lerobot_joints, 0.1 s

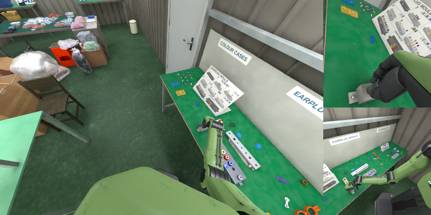R joints 19 -2 65 -47 -3, 593 -133 65, 0 0 -100, 100 5 0, 10, tips 15 34 125, 24 59 125, 6 59 125, -10 41 66. Torso joints 886. Base. Camera 117 28 832, 54 23 -81, 39 -92 0
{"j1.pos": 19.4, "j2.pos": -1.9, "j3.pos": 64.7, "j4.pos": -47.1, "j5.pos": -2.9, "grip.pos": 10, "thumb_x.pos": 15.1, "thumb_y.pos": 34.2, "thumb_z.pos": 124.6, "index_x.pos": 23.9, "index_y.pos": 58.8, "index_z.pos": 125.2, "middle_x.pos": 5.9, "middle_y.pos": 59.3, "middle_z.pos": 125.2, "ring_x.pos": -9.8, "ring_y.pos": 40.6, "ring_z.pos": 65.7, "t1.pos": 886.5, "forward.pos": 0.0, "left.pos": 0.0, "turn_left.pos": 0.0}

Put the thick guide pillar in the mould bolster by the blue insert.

{"j1.pos": 19.2, "j2.pos": -1.8, "j3.pos": 65.6, "j4.pos": -47.9, "j5.pos": -2.9, "grip.pos": 0, "thumb_x.pos": 16.1, "thumb_y.pos": 43.4, "thumb_z.pos": 121.3, "index_x.pos": 23.3, "index_y.pos": 56.2, "index_z.pos": 124.0, "middle_x.pos": 5.9, "middle_y.pos": 56.7, "middle_z.pos": 123.1, "ring_x.pos": -9.8, "ring_y.pos": 40.6, "ring_z.pos": 63.2, "t1.pos": 886.5, "forward.pos": 0.0, "left.pos": 0.0, "turn_left.pos": 0.0}
